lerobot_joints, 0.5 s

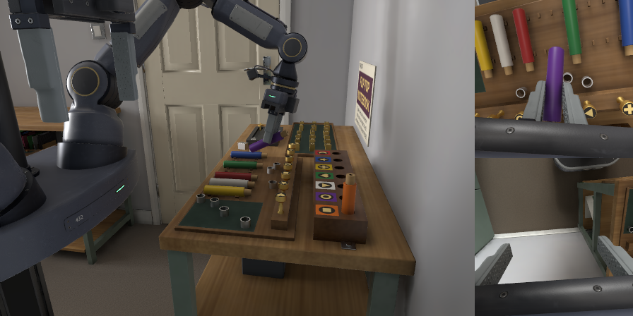R joints -23 2 -16 101 -20 80 11, 377 -252 1091, 0 0 -100, 0 100 0, 110. L joints 9 39 1 82 -17 73 -14, 485 279 910, -24 -10 -97, 25 95 -16, 20. Torso joints 498. Base. Camera 589 -552 1136, -21 92 -32, 98 21 -3
{"right_j1.pos": -23.1, "right_j2.pos": 2.5, "right_j3.pos": -15.7, "right_j4.pos": 100.8, "right_j5.pos": -19.6, "right_j6.pos": 80.2, "right_j7.pos": 11.4, "right_grip.pos": 100, "left_j1.pos": 8.5, "left_j2.pos": 38.7, "left_j3.pos": 0.9, "left_j4.pos": 81.5, "left_j5.pos": -17.1, "left_j6.pos": 72.7, "left_j7.pos": -14.1, "left_grip.pos": 19, "t1.pos": 498.4, "forward.pos": 0.0, "left.pos": 0.0, "turn_left.pos": 0.0}

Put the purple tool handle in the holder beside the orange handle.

{"right_j1.pos": -23.1, "right_j2.pos": 2.5, "right_j3.pos": -15.7, "right_j4.pos": 100.8, "right_j5.pos": -19.6, "right_j6.pos": 80.1, "right_j7.pos": 11.4, "right_grip.pos": 100, "left_j1.pos": 10.9, "left_j2.pos": 35.8, "left_j3.pos": 12.6, "left_j4.pos": 86.1, "left_j5.pos": -11.0, "left_j6.pos": 48.1, "left_j7.pos": -28.5, "left_grip.pos": 9, "t1.pos": 498.4, "forward.pos": 0.0, "left.pos": 0.0, "turn_left.pos": 0.0}
